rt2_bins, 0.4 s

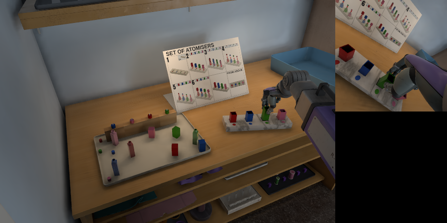R 552 -412 881, 2 -3 -100, 78 -62 4, 18, tips 15 30 122, 23 64 123, 7 63 123, -8 28 65, -17 31 56. Base. Camera 195 430 1466, 63 -52 -57, -66 -75 -5

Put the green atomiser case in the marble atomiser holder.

0 129 128 120 128 128 128 245 128 128 128 128 128 128 128 128 128 128 128 127 128 128 128 128 128 128
